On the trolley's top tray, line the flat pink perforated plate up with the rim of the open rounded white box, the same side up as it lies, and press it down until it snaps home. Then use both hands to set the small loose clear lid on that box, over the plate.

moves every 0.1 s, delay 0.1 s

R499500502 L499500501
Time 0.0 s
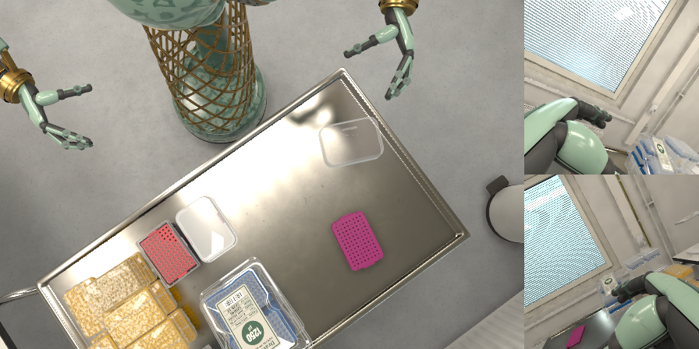C585 R421686295597524503504493400081t513490603i518589604m503590605e350660359 L546678311429520432432505573081t513510603i518411604m503411605e532635337

Lt500501500i500498500
R499500501 Lt500507497i500492496m500495498
Lt500513493i500486493m500489494
Lt499517489i500482488m500482489
Lt499514489i500485489m500487490
Lt499510491i500490491m500491492
Lt499505495i500493493m500494494
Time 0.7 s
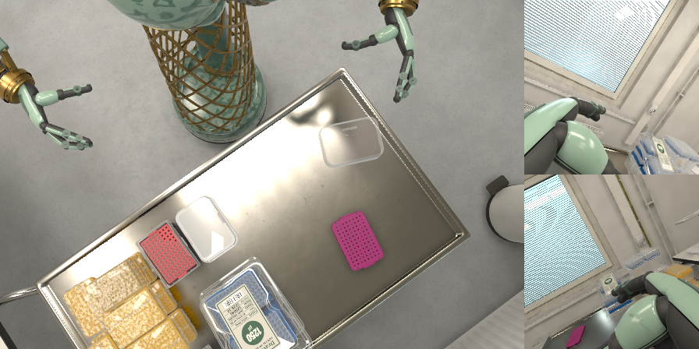C585 R421686295597524503504493400081t513490603i518589604m503590605e350660359 L546678311429520432432505573081t512526594i518396596m503395596e532635337

Lt501502498
Li500500499m500499500
L496501497499500497500t501493506i500510507m500510508
L492503489498499493500t500489509i500514510m500511509
L486506480497498490500t500489508i500510507m500511508
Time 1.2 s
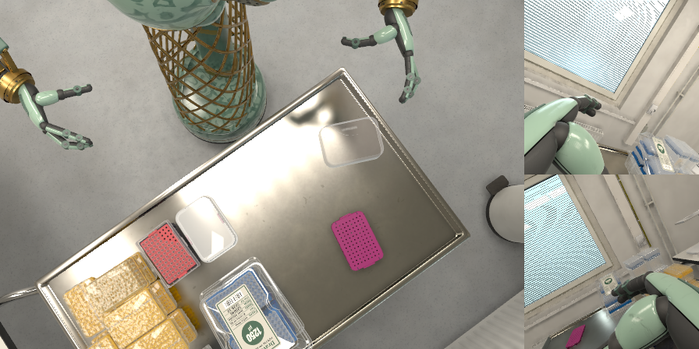C585 R421686295597524503504493400081t513490603i518589604m503590605e350660359 L545678310430521432432506573081t513530590i518392592m503392593e531635337

L481508473496498486500t500492505i500507504
L478510468496498483500
L476511466496498482500t500501500i500504502
L473512466496500482500t500493502i500512504m500507501
L471514466497502482500t500503498i500499500m500501500
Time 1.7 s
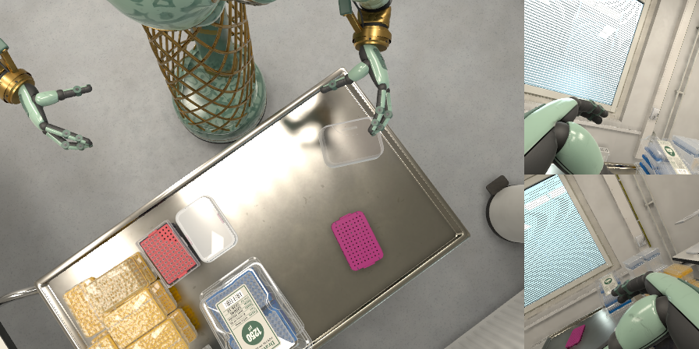C585 R421687295597524503504493400081t513490603i518589604m503590605e350660359 L535684294440533428434530569081t513518599i518404600m503403601e525633331

L469516465497502482500t500497501i500499500m500501500
L467517465498503482500t500488504i500505502m500503502
L465517467499504483500t500501500i500498499m500498500
L463518468499504482500t500497501i500502501m500501501
L463518470499504482500t500507497i500494497m500496499e476511474
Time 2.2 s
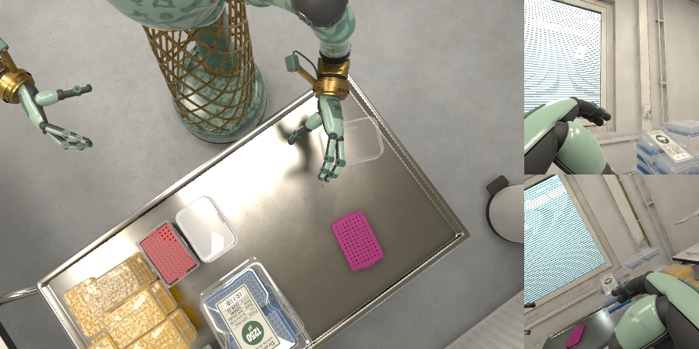C585 R421686295597524503504493400081t513490603i518589604m503590605e350660359 L518693275450549429451552570081t512511602i518410603m503407602e518635321

L463518471500504482500m500498499
L462518473501504482500
L463518475501503482500
L463518477501503482500i500499500
L463519477502502482500
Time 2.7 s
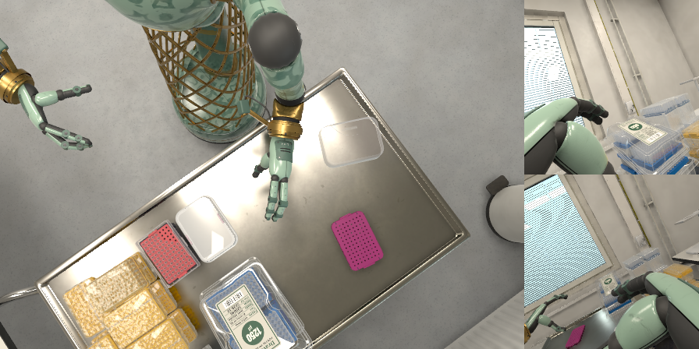C585 R421687295597524503504493400081t513490603i518589604m503590605e350660359 L496705257466566433479565573081t513517599i518404600m503403601e498642308

L462519478503501482500
L460520478503501482500
L462523478503501484500
L466528477503500487500e472525493
L476531478502500491500e486530489
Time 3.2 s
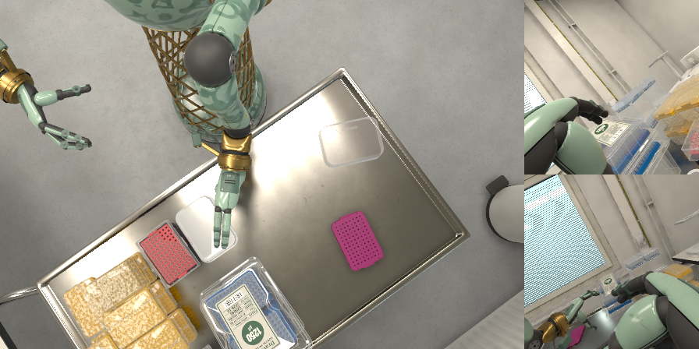C585 R421687295597524503504493400081t513490603i518589604m503590605e350660359 L477717246487576437501564577081t513518599i518404600m503403601e480648306

L487531480501500495500e494532488
L495526484500500497500e497529490
L499520488
L501512494
L501504499
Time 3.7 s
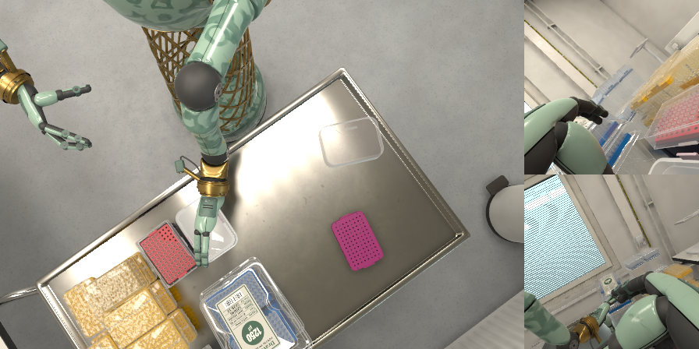C585 R421687295597524503504493400081t513490603i518589604m503590605e350660359 L469732236495579439507561579081t513518599i518404600m503403601e476662301

hold
L501499501
hold
hold
hold
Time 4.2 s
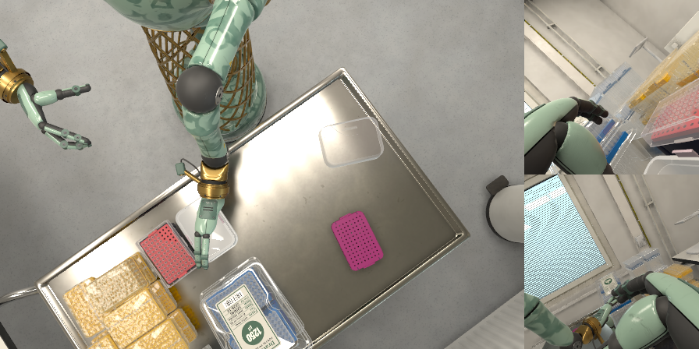C585 R421686295597524503504493400081t513490603i518589604m503590605e350660360 L469733236495579439507562578081t513518599i518404600m503403601e476664301

L503499501
hold
hold
L501501502
L502509501
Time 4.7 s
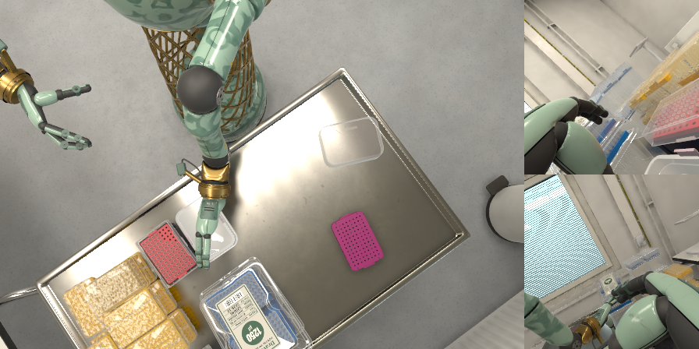C585 R421687295597524503504493400081t513490603i518589604m503590605e350660360 L469733236495579439507562578081t513518599i518404600m503403601e476663301

L503518501
L505521502
L508518503
L510510506
L512503509
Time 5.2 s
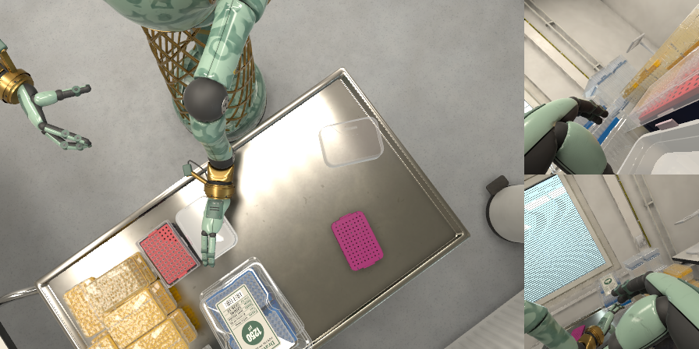C585 R421687295597524503504493400081t513490603i518589604m503590605e350660359 L472742236495579438507562578081t513518599i518404600m503403601e478671299

L514500511
L513498510
L507490505
L503480501501500501500
L508473503503502500500
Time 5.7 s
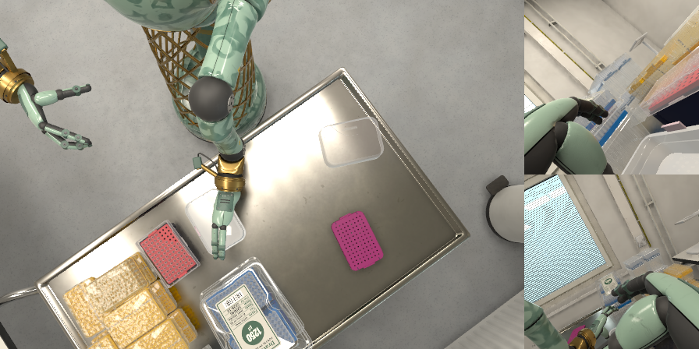C585 R421686295597524503504493400081t513490603i518589604m503590605e350660360 L477739240495579439507562579081t513518599i518404600m503403601e480669299

L518472507504504499500
L533486512507506499500
L545502516510507498500
L550509517512505497500
L550510517511501497500
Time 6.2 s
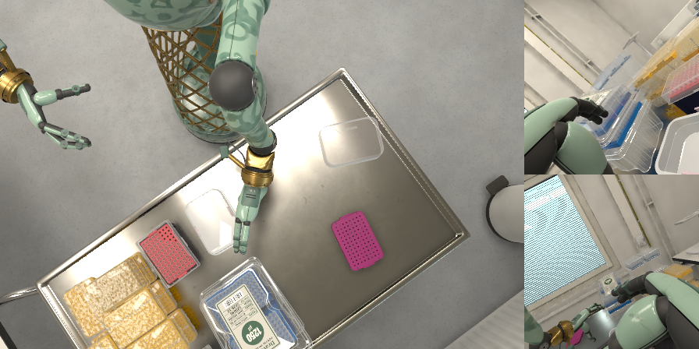C585 R421686295597524503504493400081t513490603i518589604m503590605e350660359 L492732245492586450516550585081t513518599i518404600m503403601e490656300

L548508517510497497500
L548507517509493497500
L548505517509490497500
L548504516508488496500
L548504516508487495500
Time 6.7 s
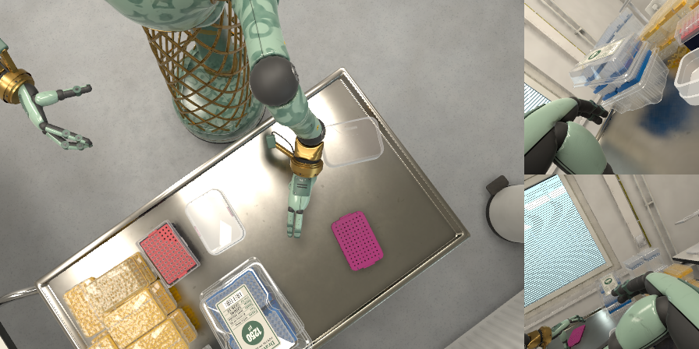C585 R421686295597524503504493400081t513490603i518589604m503590605e350660359 L520737254500594467509533594081t513518599i518404600m503403601e505654301

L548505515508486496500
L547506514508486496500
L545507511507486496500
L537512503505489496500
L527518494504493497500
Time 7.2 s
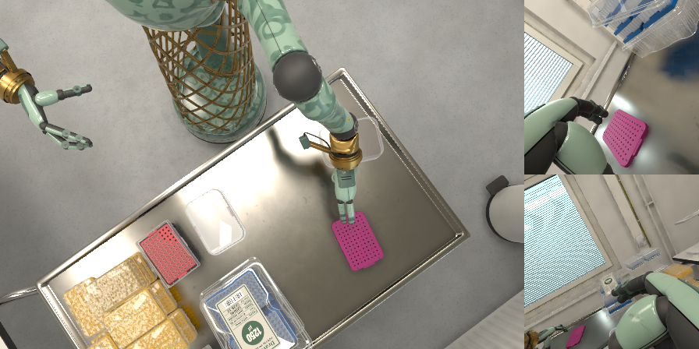C585 R421686295597524503504493400081t513490603i518589604m503590605e350660359 L546740261514597482486519597081t513518599i518404600m503403601e513655303

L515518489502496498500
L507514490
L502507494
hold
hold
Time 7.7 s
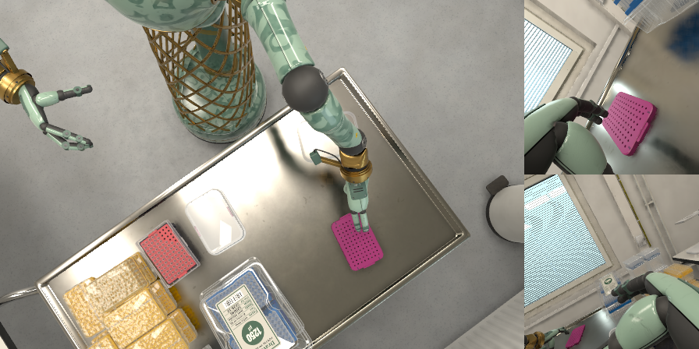C585 R421687295597524503504493400081t513490603i518589604m503590605e350660359 L552748256517598486481517597081t513518599i518404600m503403601e517665302

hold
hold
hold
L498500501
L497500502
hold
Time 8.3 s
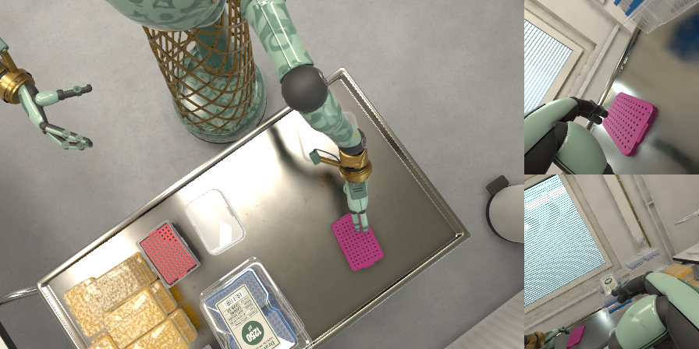C585 R421686295597524503504493400081t513490603i518589604m503590605e350660359 L552748256517598486481517597081t513518599i518404600m503403601e516665301

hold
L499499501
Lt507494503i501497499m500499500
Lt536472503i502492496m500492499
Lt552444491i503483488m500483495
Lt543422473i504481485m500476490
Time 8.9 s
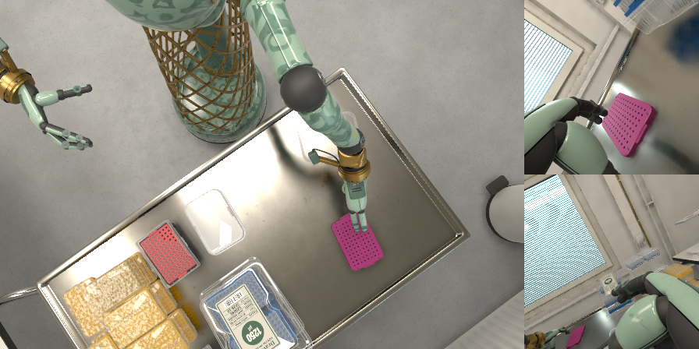C585 R421686295597524503504493400081t513490603i518589604m503590605e350660359 L551748257517598486482517597081t522512602i518401599m503401601e516664301

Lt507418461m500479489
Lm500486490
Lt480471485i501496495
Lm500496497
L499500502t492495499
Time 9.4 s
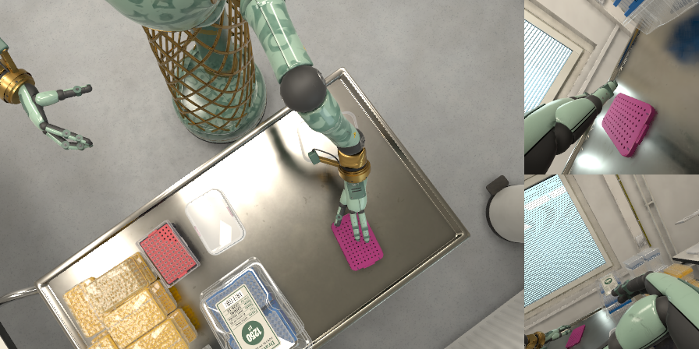C585 R421686295597524503504493400081t513490603i518589604m503590605e350660359 L551748257517598486482517597028t555418565i522382584m503374588e516664301

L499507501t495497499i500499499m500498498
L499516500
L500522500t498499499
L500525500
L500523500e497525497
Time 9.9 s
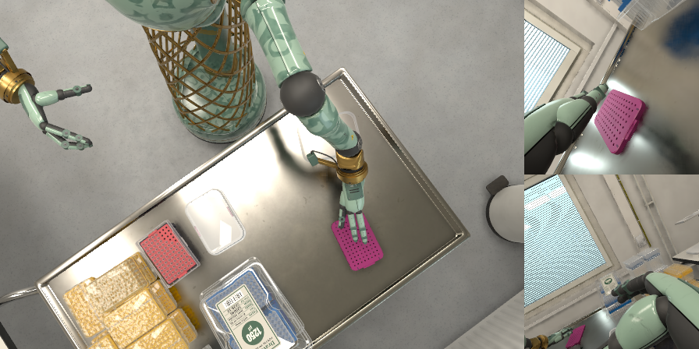C585 R421686295597524503504493400081t513490603i518589604m503590605e350660359 L551754256517598486482517597025t547413563i523380581m503371586e516670300

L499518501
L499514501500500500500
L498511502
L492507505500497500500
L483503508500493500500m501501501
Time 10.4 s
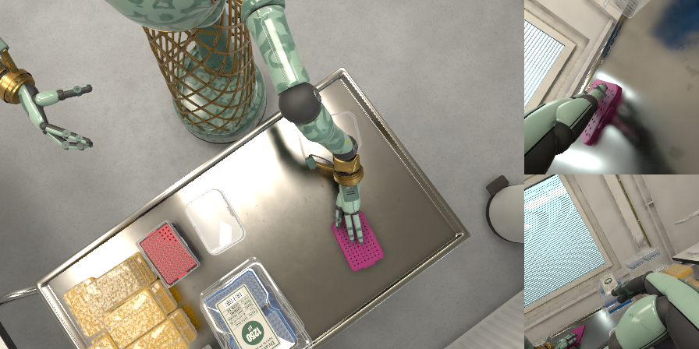C585 R421686295597524503504493400081t513490603i518589604m503590605e350660360 L551764256517598486481517597026t547413563i522379580m503370584e516680300

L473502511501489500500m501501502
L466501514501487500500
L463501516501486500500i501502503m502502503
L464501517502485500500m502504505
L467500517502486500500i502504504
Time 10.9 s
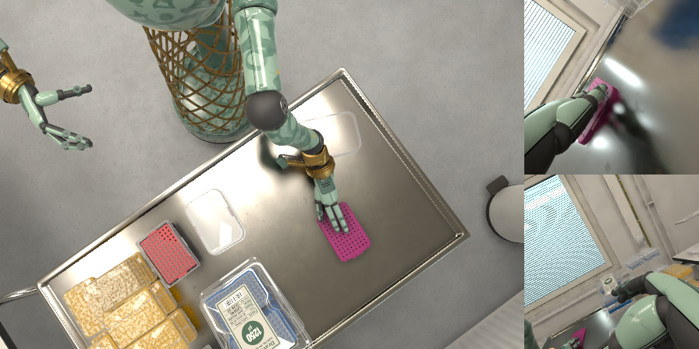C585 R421687295597524503504493400081t513490603i518589604m503590605e350660359 L537765262520597488462519590028t547413563i522378579m503369583e499678296

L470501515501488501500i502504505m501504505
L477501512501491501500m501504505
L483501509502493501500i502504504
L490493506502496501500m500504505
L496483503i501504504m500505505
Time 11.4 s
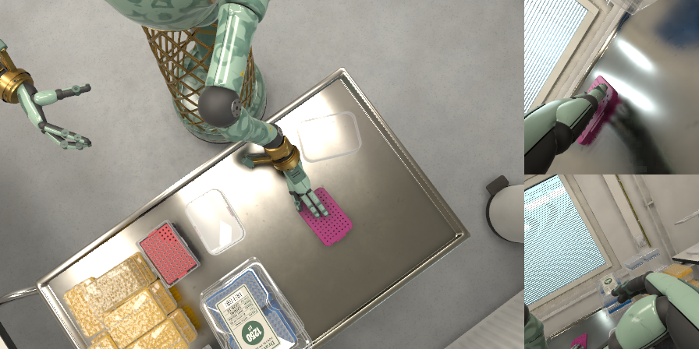C585 R421686295597524503504493400081t513490603i518589604m503590605e350660359 L523764268522597493444518581027t547413563i522379580m504370584e481677298

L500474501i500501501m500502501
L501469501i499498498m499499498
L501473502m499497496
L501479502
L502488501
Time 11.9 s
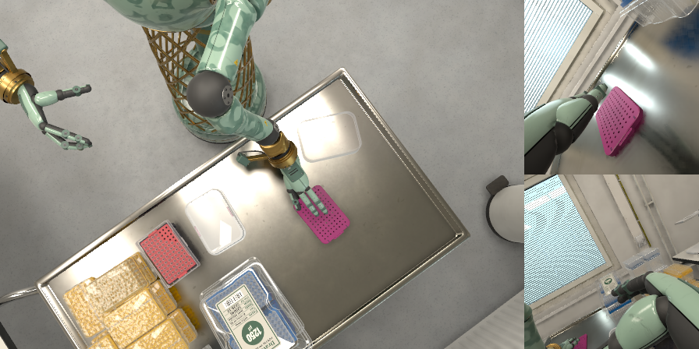C585 R421687295597524503504493400081t513490603i518589604m503590605e350660360 L522751269521598495443517580024t547413563i523381582m504373587e480664300

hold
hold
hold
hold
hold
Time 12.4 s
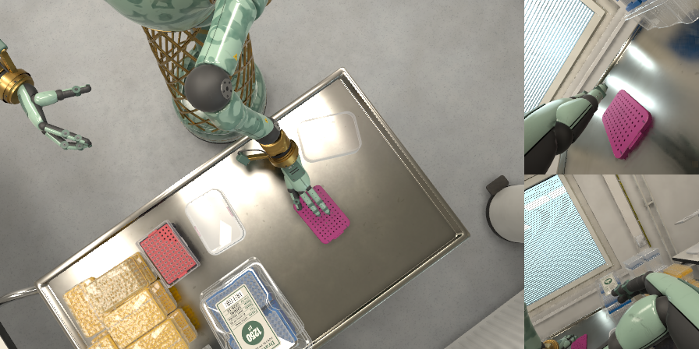C585 R421687295597524503504493400081t513490603i518589604m503590605e350660359 L522748269521598495443517580025t547413563i523380582m503371585e480661301

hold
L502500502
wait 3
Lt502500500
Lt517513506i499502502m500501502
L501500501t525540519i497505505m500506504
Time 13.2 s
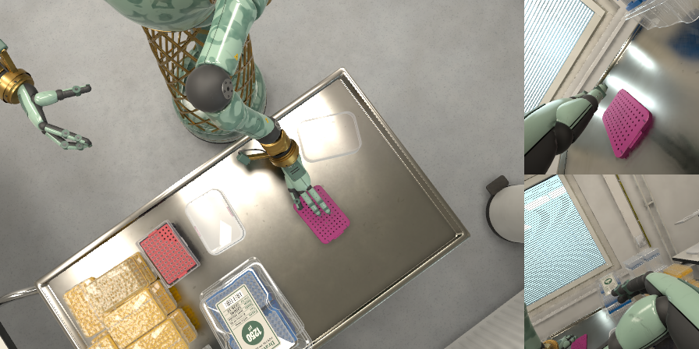C585 R421687295597524503504493400081t513490603i518589604m503590605e350660360 L522748269521598495443517580025t547413563i523380582m503371585e480661300

Lt512569531i496508507m500513505
Lt479588530i496508506m500516504
Lt445586511m500511501
Lt451557498
Lt467531489
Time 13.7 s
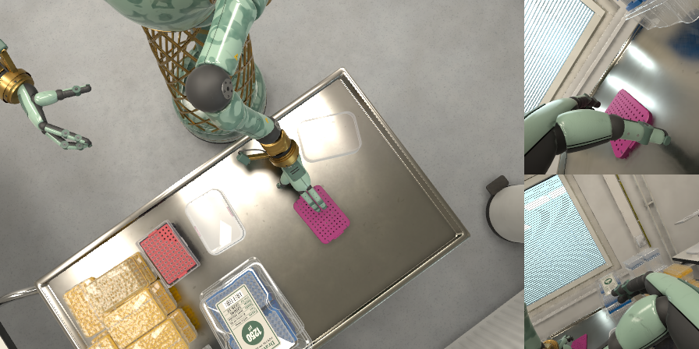C585 R421687295597524503504493400081t513490603i518589604m503590605e350660360 L522748269521598495443517580081t535512599i518389589m504388591e480661300

Lt487512492
hold
hold
Lt499500499i500501501m500502501
L503498500502503501500t499493506i500509508m500510508
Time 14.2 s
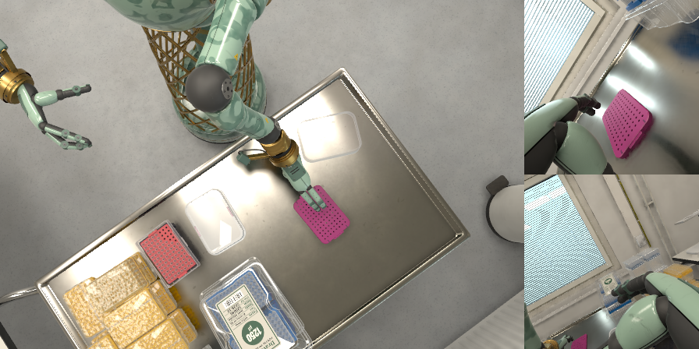C585 R421687295597524503504493400081t513490603i518589604m503590605e350660360 L522748269521598495443517580081t514531589i518390589m504389591e480661300

L505495499504507502500t499488509i500512509m500513509
L506493499505511503500i500513509m500512508
L507493499506514503500t500492505i500508505m500506504
L507493498505516503500m500503502
L507493497504517504500
